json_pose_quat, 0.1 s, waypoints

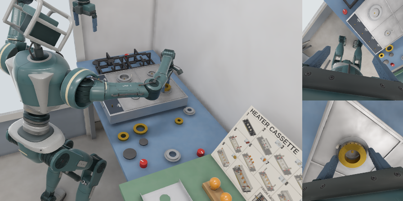R 568 -364 120, 0 0 -100, -98 -18 0, 79. L 352 22 462, 0 0 -100, 0 -100 0, 110. Base. Camera -634 -951 1066, 68 38 -62, 53 -85 6
{"right": {"position": [0.568, -0.364, 0.120], "rotation": [0.000, 0.769, -0.639, 0.001], "gripper": 0.079}, "left": {"position": [0.352, 0.022, 0.462], "rotation": [0.000, 1.000, 0.000, 0.000], "gripper": 0.110}, "base": [0.000, 0.000, 0.000]}

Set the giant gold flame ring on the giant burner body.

{"right": {"position": [0.568, -0.364, 0.128], "rotation": [0.000, 0.769, -0.639, -0.001], "gripper": 0.080}}
